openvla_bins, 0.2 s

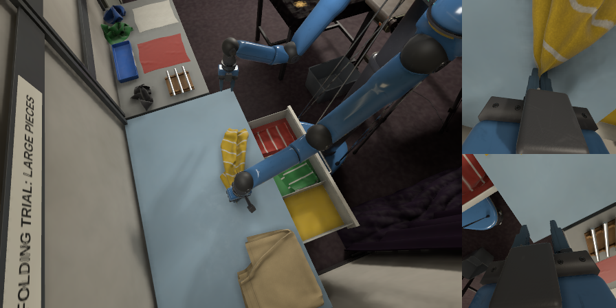R -23 -341 1127, -9 53 84, -99 1 -12, 45. L 22 204 1000, -12 45 88, 93 -25 26, 6. Base. Camera 1826, -4 -41 -91

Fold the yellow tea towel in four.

128 128 128 128 128 128 121 128 128 128 128 128 128 0 128 128 128
